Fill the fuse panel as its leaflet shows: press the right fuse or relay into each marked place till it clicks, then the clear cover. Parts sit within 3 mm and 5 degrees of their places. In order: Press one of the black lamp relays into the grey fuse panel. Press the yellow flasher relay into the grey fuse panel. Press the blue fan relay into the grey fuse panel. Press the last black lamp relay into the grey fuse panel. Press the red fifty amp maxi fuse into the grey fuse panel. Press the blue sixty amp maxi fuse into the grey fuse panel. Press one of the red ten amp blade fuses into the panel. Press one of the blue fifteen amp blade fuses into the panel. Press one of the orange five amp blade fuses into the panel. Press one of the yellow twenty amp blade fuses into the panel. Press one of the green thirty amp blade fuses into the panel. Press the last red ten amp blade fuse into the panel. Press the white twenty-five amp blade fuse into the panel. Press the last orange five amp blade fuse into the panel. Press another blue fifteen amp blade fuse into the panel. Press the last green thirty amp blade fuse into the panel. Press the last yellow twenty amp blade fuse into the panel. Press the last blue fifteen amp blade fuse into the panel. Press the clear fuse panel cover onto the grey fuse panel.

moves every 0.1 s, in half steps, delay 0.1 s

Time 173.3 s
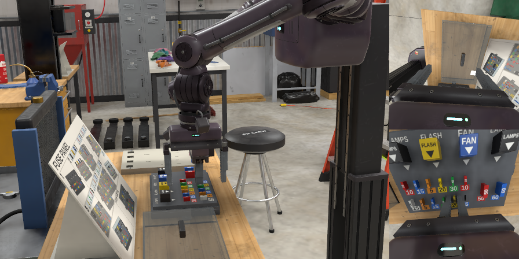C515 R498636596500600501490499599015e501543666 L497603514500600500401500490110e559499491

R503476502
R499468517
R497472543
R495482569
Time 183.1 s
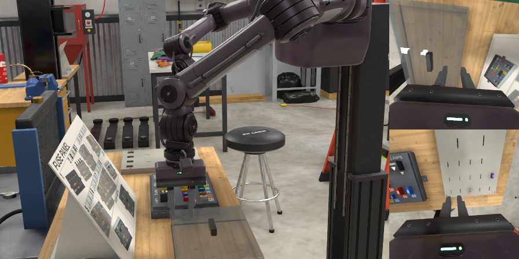C515 R488614662500600500490500599015e519522725 L488624516500600500401500490032e546510499

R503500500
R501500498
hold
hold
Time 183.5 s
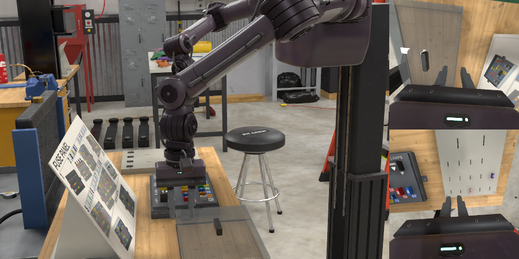C515 R488614662500600500490500599015e519522724 L488624516500600500401500490032e546510499

hold
L517500501e500492500
L535500504e512490491
L551498506500502500500e530496480
L564498506e544504473
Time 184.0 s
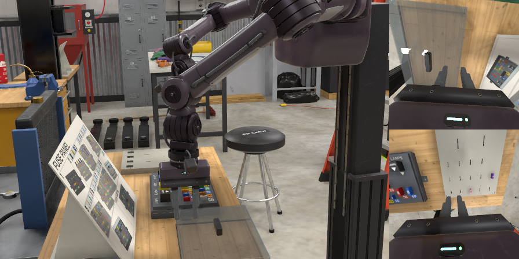C515 R488614662500600500490500599015e519522724 L491625517500600500401500490032e547508497

L565498505e549512472
L560500504e543506477
Re492496494 L548500504500502500500
L530500503
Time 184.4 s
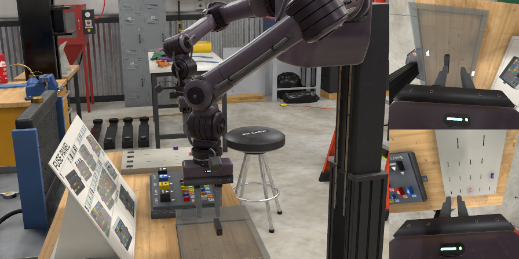C515 R488614662500600500490500599015e519522724 L505624517500600500400500490032e558510491

L516498502
hold
hold
hold
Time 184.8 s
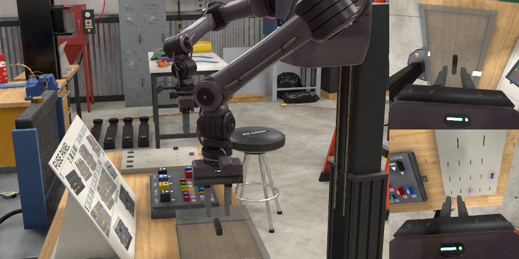C515 R488614662500600500490500599015e519521724 L509625518500600500400500491032e561509490

L503514500500498500500
L504530501e491522505
L504534501500498500500e492534507
L502528501e492528507
